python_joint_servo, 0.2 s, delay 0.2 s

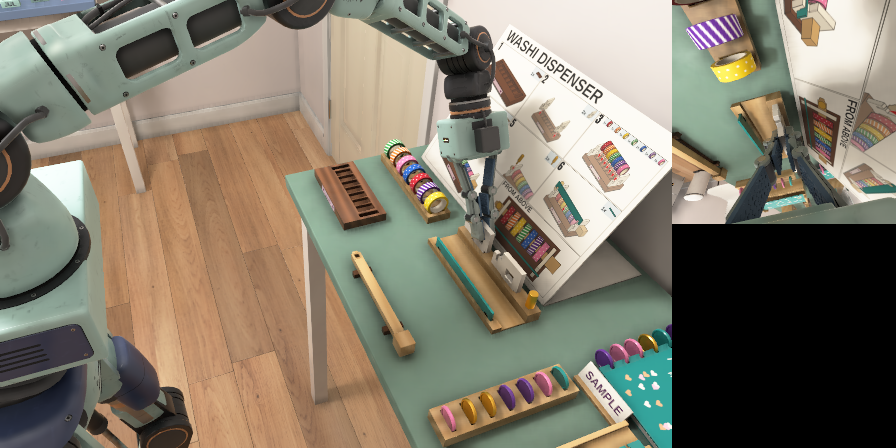R joints -16 73 0 52 -31 68 121, 667 44 59, 0 -49 -87, 100 0 0, 7. Torso joints 442. Base. Camera 212 -503 672, 25 70 -67, 94 -34 0
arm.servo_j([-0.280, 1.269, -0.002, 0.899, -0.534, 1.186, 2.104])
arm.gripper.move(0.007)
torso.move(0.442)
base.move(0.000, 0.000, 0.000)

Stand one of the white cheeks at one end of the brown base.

arm.servo_j([-0.289, 1.110, 0.029, 1.080, -0.598, 1.126, 2.044])
arm.gripper.move(0.000)
